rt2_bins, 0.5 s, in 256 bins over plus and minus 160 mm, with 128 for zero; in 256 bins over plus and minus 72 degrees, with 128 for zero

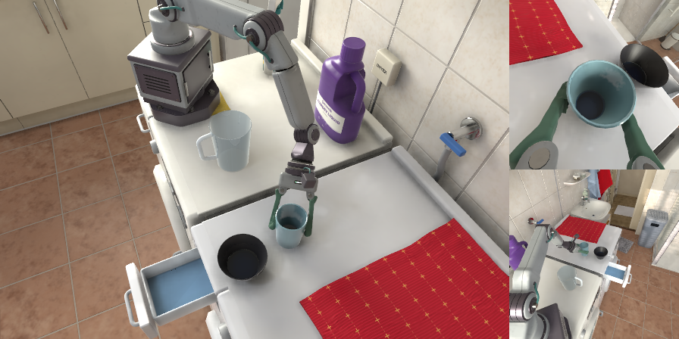R 470 -355 946, 10 -76 -64, -99 -14 1, 66. Camera 546 -788 1687, -22 59 -78, 94 35 0

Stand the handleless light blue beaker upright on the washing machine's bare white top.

0 128 128 128 128 128 128 0
